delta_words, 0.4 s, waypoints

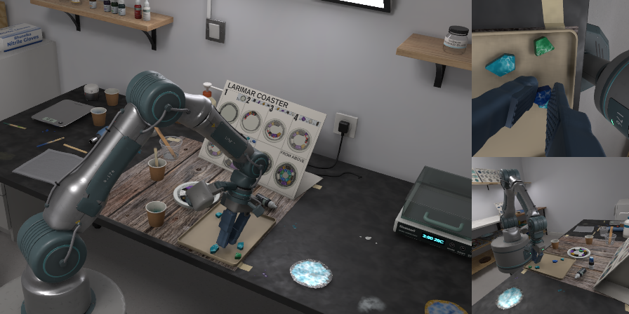R 19 997 1294, -25 94 -23, -70 -34 -62, 16. Base. Camera 1034, 3 49 87, 100 -5 0

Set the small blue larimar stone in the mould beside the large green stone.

R left 19 up 6 away 76 tipaway 1 cw 33 tipright 2 close 3 B500500500
